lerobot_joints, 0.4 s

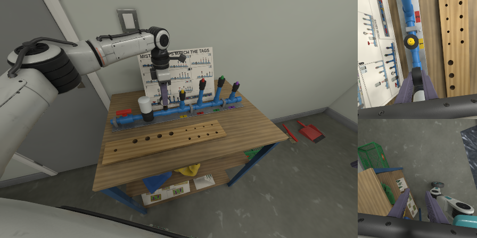R joints 104 85 -78 122 -75 110 -46, 320 -384 193, 1 0 -100, -100 7 -1, 45. L joints 97 22 -95 58 97 -92 -28, 597 175 111, 0 0 -100, -90 -44 0, 23. Torso joints 361. Base. Head 11 46. Camera 149 16 471, 68 13 -72, 19 -98 0
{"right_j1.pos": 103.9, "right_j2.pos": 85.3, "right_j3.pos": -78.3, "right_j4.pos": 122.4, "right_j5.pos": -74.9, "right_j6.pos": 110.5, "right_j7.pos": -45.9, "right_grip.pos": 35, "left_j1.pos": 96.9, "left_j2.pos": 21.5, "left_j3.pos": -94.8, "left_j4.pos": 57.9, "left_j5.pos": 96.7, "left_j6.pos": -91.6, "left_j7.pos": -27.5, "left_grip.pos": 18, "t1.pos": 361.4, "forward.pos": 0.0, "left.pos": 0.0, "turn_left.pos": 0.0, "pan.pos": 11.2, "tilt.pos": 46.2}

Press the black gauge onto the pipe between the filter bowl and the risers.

{"right_j1.pos": 103.8, "right_j2.pos": 85.1, "right_j3.pos": -78.4, "right_j4.pos": 122.2, "right_j5.pos": -74.9, "right_j6.pos": 110.5, "right_j7.pos": -45.9, "right_grip.pos": 35, "left_j1.pos": 95.8, "left_j2.pos": 21.5, "left_j3.pos": -94.9, "left_j4.pos": 57.8, "left_j5.pos": 96.2, "left_j6.pos": -90.7, "left_j7.pos": -27.6, "left_grip.pos": 0, "t1.pos": 361.3, "forward.pos": -0.1, "left.pos": 0.0, "turn_left.pos": 0.0, "pan.pos": 11.3, "tilt.pos": 46.2}
